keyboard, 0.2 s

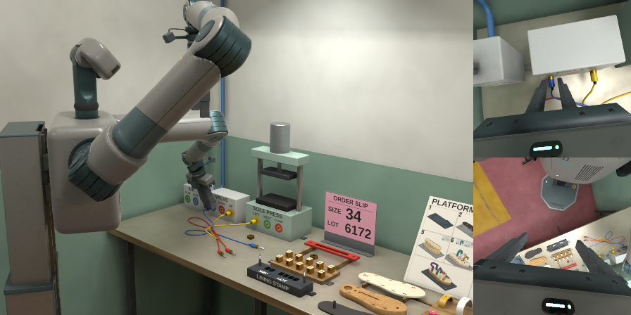R -100 229 1512, 0 100 0, -25 0 97, 128. L -117 776 2310, 26 93 28, 72 1 -69, 29. Base. Camera 832, 0 23 97, 100 0 0

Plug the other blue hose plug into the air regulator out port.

L> r1 s1
